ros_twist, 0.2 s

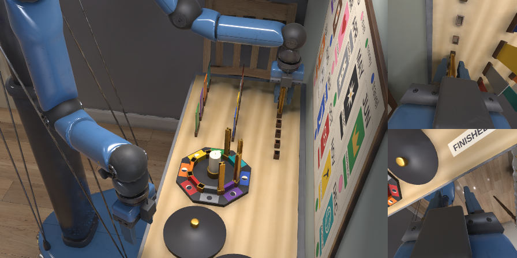R 310 -410 115, 0 0 -100, -34 -94 0, 54. L 619 150 91, 0 0 -100, -100 0 0, 28. Base. Camera 544 -963 989, -13 71 -69, 98 18 0

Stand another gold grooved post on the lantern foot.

right_twist: {linear: {x: 0.000, y: 0.000, z: 0.000}, angular: {x: 0.00, y: 0.00, z: 0.00}}
right_gripper: {position: 0.054}
left_twist: {linear: {x: -0.001, y: 0.000, z: -0.003}, angular: {x: 0.00, y: 0.00, z: 0.00}}
left_gripper: {position: 0.000}
cmd_vel: {linear: {x: 0.000, y: 0.000}, angular: {z: 0.00}}
